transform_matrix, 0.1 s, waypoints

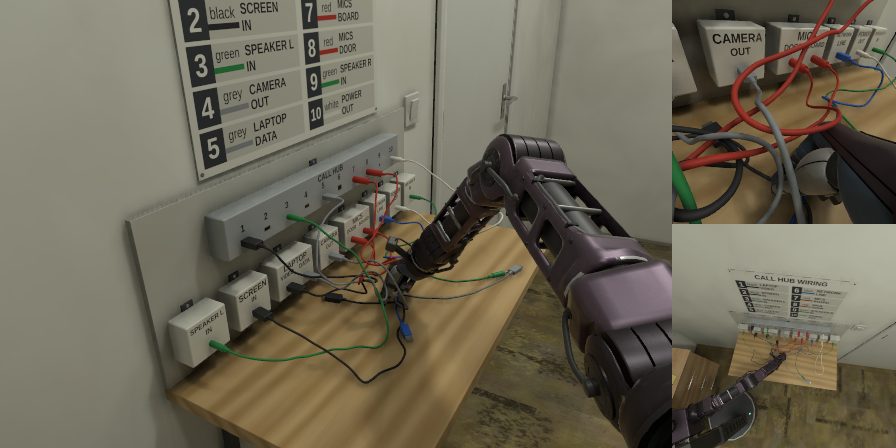R 272 -710 873, 49 14 -86, 5 -99 -13, 0, tips 9 35 105, 14 41 105, 5 37 55, -8 33 50, -18 33 45. Base. Camera 309 173 1422, 5 -92 -40, -100 -4 -5
matrix: 0.869 0.053 0.492 0.272 -0.020 -0.990 0.143 -0.710 0.494 -0.134 -0.859 0.873; gripper: 0.000; thumb: 0.009 0.035 0.105; index: 0.014 0.041 0.105; middle: 0.005 0.037 0.055; ring: -0.008 0.033 0.050; little: -0.018 0.033 0.045
base: 0.000 0.000 0.000

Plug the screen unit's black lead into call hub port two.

matrix: 0.869 0.053 0.492 0.266 -0.020 -0.990 0.143 -0.708 0.494 -0.134 -0.859 0.883; thumb: 0.014 0.055 0.099; index: 0.018 0.026 0.098; middle: 0.005 0.037 0.053; ring: -0.008 0.035 0.048; little: -0.018 0.034 0.043
base: 0.000 0.000 -0.001
